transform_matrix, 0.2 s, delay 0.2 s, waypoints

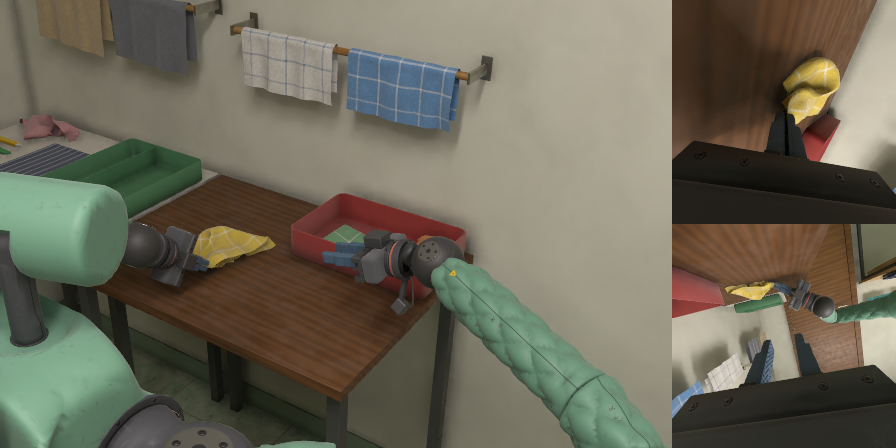R 640 -52 186, 0 97 -24, -100 0 0, 30. L 651 298 30, 79 1 -61, 61 1 79, 2. Camera -357 -710 903, 73 48 -48, 56 -83 2
right matrix: -0.003 -1.000 -0.005 0.640 -0.243 -0.004 0.970 -0.052 -0.970 0.004 -0.243 0.186; gripper: 0.030
left matrix: -0.019 0.610 0.792 0.651 1.000 0.014 0.014 0.298 -0.003 0.792 -0.610 0.030; gripper: 0.002

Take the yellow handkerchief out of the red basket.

right matrix: -0.002 -1.000 -0.002 0.640 -0.242 -0.002 0.970 -0.052 -0.970 0.003 -0.242 0.186
left matrix: -0.019 0.609 0.793 0.653 1.000 0.014 0.014 0.298 -0.003 0.793 -0.610 0.033; gripper: 0.019
